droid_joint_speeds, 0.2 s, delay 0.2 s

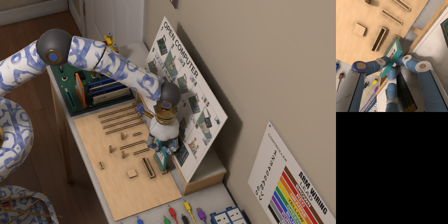R joints 13 47 -18 74 15 61 -33, 578 -224 107, 0 0 -100, 100 0 0, 12, tips 0 -13 147, 13 7 147, -12 7 147. Torso joints 523. Base. Camera 121 -1083 1516, 29 55 -78, 91 -40 6

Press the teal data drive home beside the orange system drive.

[0.00, 0.00, 0.00, 0.00, 0.00, 0.00, 0.00, 0.84, 0.000, 0.067, -0.050, -0.052, -0.045, -0.060, 0.051, -0.042, -0.058, 0.000, 0.000, 0.000, 0.00]
